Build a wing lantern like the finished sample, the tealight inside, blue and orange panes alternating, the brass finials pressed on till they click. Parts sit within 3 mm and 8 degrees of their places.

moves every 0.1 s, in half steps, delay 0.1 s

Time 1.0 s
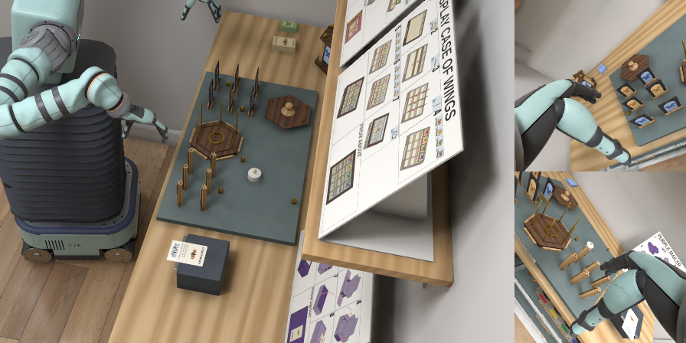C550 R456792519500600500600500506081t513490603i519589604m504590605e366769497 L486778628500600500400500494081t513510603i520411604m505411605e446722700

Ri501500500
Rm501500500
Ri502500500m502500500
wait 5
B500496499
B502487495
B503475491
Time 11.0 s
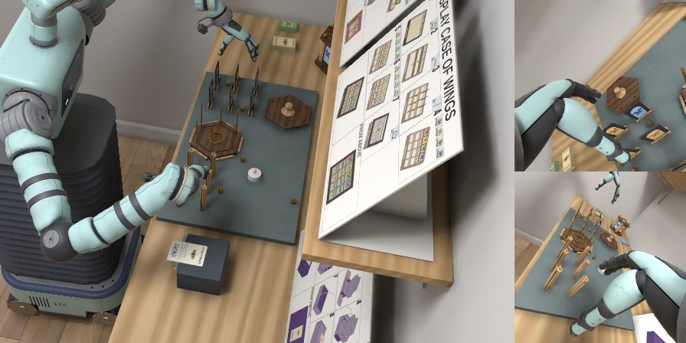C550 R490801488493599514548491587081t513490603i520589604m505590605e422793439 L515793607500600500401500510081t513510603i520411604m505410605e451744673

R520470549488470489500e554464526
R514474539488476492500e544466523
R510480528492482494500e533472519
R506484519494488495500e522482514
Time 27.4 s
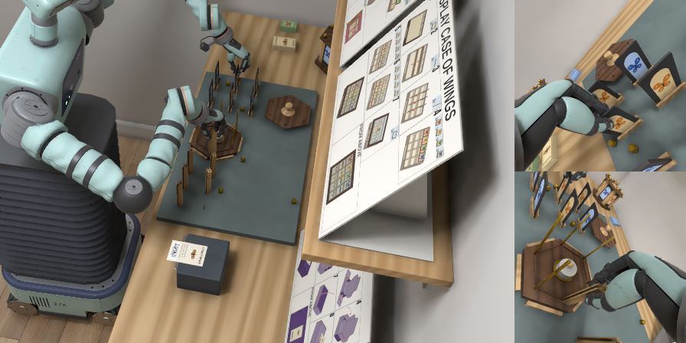C550 R500820552505600498584497555014t513525605i519548605m506555607e455789469 L516824626500600500401500515000t513468605i521456606m505455605e446755681

R498494499t500491499i500513500m500509499
R496478498t500491499i500514500m500509499
R496458495500498500500t500493500m500504500
R490438479502484501500i501505500
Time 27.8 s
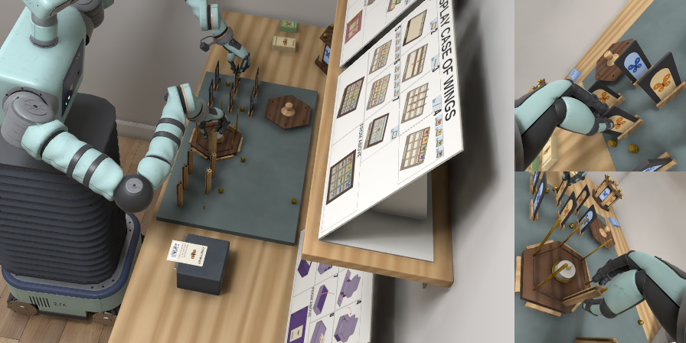C550 R499816551505600498583497555034t512516604i519562605m506564605e456786469 L516824626500600500401500515000t513468605i521456606m505455605e446755681

R482430457501464503500e479474458
R469448425501438503500e454496431
R458474399503416504500e436512419
R453488386502406505500e434516427
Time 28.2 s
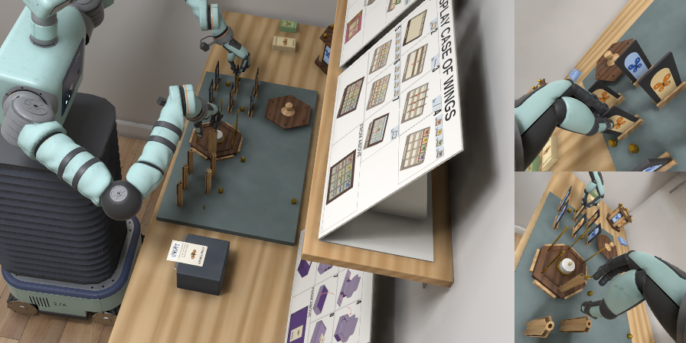C550 R493806537504600500552498585036t512515605i520563605m506564606e446784455 L516824626500600500401500515000t513468605i521456606m505455605e446755681

R454496384500404504500e444510446
R454514388500402504500e458510465
R455530396498408504500e471508478
R464536418498428504500
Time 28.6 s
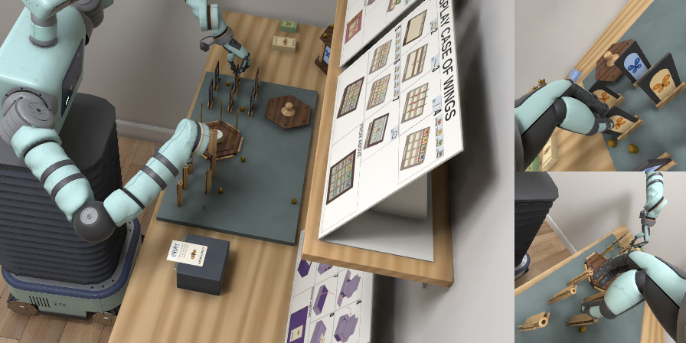C550 R484809512502600501484499599036t512515605i520563605m506564606e436787446 L516824625500600500401500515000t513468605i521456606m505455605e446755681

R475536444498452504500
R486524470498474504500
R494512490
hold
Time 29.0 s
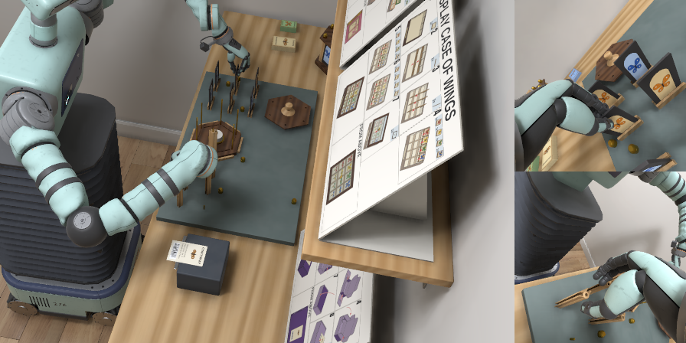C550 R480814505500600501462499592036t512515605i520563605m506564606e434788444 L516824625500600500401500515000t513468605i521456606m505455605e446755681

hold
R497498501498500499500
hold
hold
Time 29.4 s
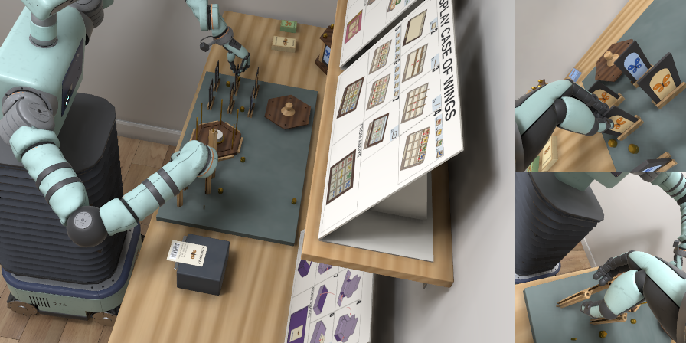C550 R480815505500600500462500592036t512515605i520563605m506564606e434788444 L516824625500600500401500515000t513468605i521456606m505455605e446755681

R500506500t500504500i500497500m500496500
R502518501t500506500i500495500m500494500
R499528502t500506500m500494500
R499532502t500505500i500495500m500494499
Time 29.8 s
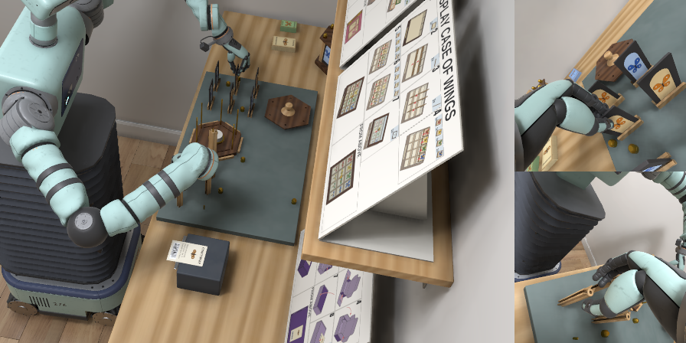C550 R481819505500600500462500592027t513519605i520559605m506558606e434790445 L516824625500600500401500515000t513468605i521456606m505455605e446755681

R497528501t500504500i500495500m500494499
R498518499t500504500i500495500m500494500
Rt500504500i500495500m500495500
Rt500504500i500495500m500495500
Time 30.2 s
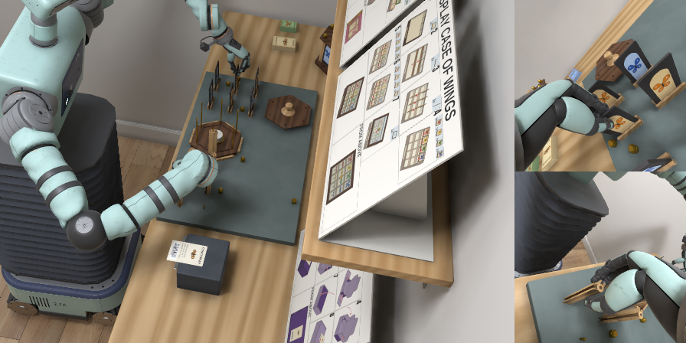C550 R481823505500600500462500592017t513523605i520554605m506552605e433793445 L516824625500600500401500515000t513468605i521456606m505455605e446755681

R497498501t500505500i500495500m500495500
Rt500500499i499500500m500495500
Ri499500500m500495500
Rm500494500
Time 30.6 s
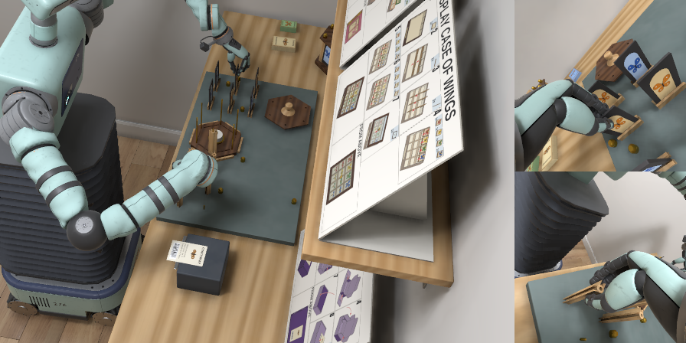C550 R481823505500600500462500592012t512525604i520552606m506546605e433793445 L516824625500600500401500515000t513468605i521456606m505455605e446755681

Rt500504499i500497499m500500499
hold
R498494499i500497499
R498478499t501503500
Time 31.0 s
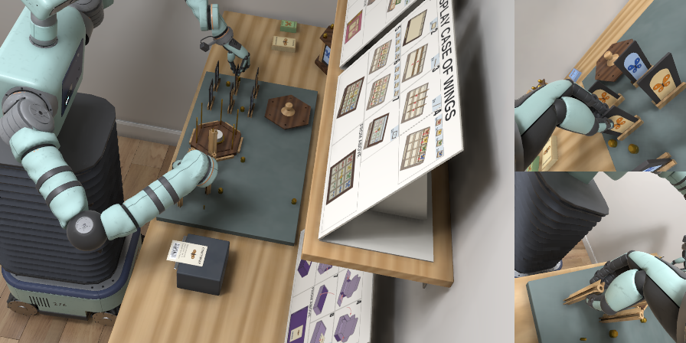C550 R481823505500600500462500592010t512526604i520552605m506545604e433793445 L516824625500600500401500515000t513468605i521456606m505455605e446755681

R499458502
R498432508500508500500
R499408515500522500500
R501396528500542500500
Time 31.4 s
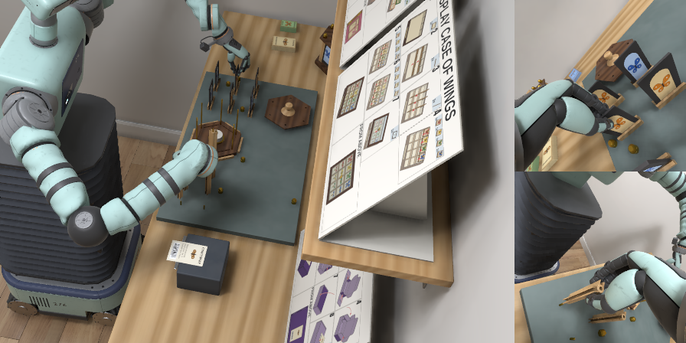C550 R481809507500600500469500595010t512526604i520552605m506546604e434785444 L516824625500600500401500515000t513468605i521456606m505455605e446755681

R503400542500560500500
R505420552500576500500
R506444557500586500500e504466500
R507470560501588498500
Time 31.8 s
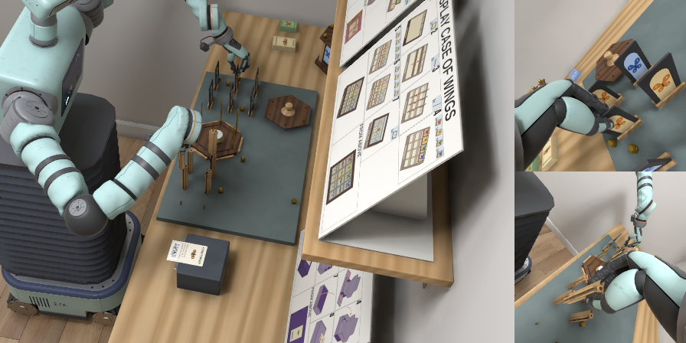C550 R482793516500600499515501599010t512526604i520552605m506546604e435776443 L516824625500600500401500515000t513468605i521456606m505455605e446755681

R508490563501590498500
R508498563501590498500
R505498564502590496500
R505496564502592496500
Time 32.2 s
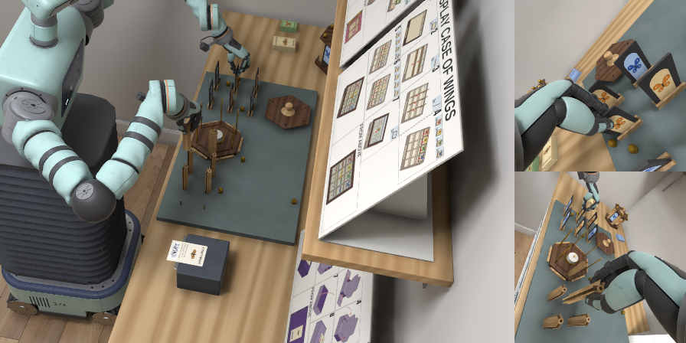C550 R484791531500600499579501561010t512526604i520552605m506546604e441764449 L516824625500600500401500515000t513468605i521456606m505455605e446755681

R505496564501592498500e567440584
R506498562498590499500
R508498563498590499500
R508496563497590496500
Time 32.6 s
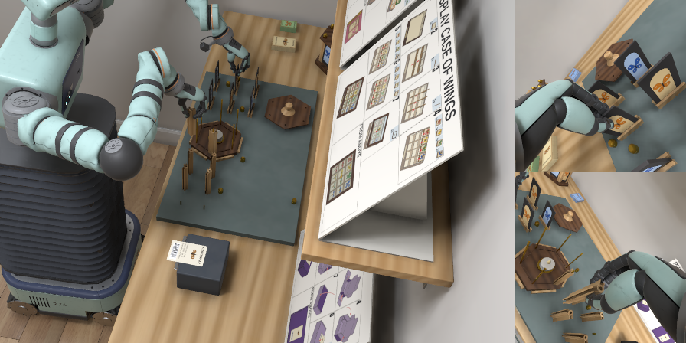C550 R486792545499600500600501496010t512526604i520552605m506546604e454747471 L516824625500600500401500515000t513468605i521456606m505455605e446755681

R504496561497590496500
R503496556498582499500
R503496547498568499500e485434625
R504496531499548497500e478450595
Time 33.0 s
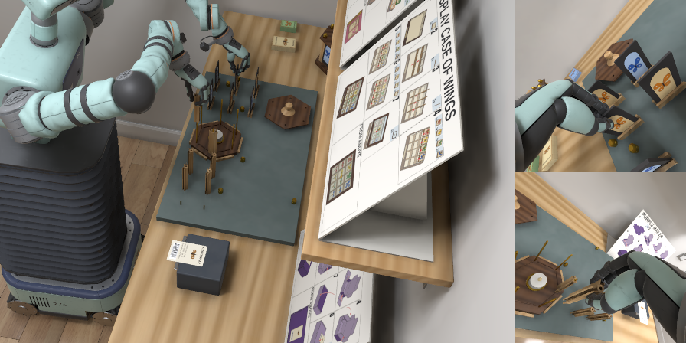C550 R488792557499600499580500440010t512526604i520552605m506546604e455728501 L516824626500600500401500515000t513468605i521456606m505455605e446755681

R502496517501530498500e479466561
R499498506501514498500e488484532
R497500501
Re497498505
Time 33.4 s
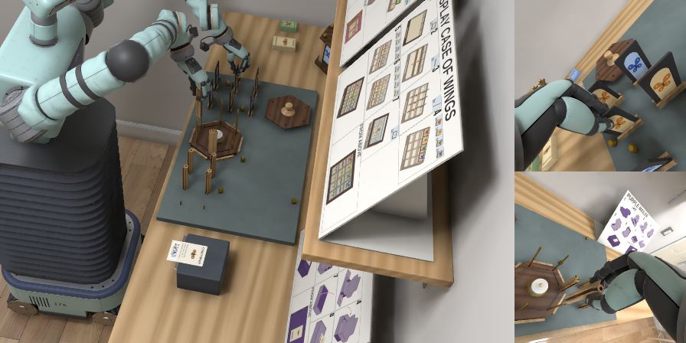C550 R488792560500600499570499429010t512526604i520552605m506546604e452723509 L516824626500600500401500515000t513468605i521456606m505455605e446755681

hold
hold
hold
R496496495504508502500e495492506
